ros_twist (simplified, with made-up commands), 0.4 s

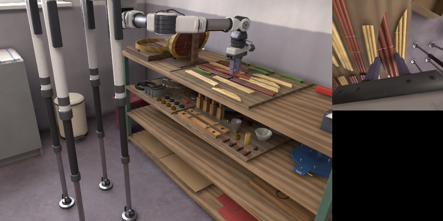R 595 -449 939, 1 0 -100, -99 -15 -1, 38. Base. Camera -450 -1319 1365, 53 73 -44, 81 -58 2

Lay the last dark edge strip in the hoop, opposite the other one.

twist: {linear: {x: -0.051, y: 0.127, z: 0.110}, angular: {x: 0.01, y: 0.01, z: 1.38}}
gripper: {position: 0.029}
cmd_vel: {linear: {x: 0.000, y: 0.000}, angular: {z: 0.000}}
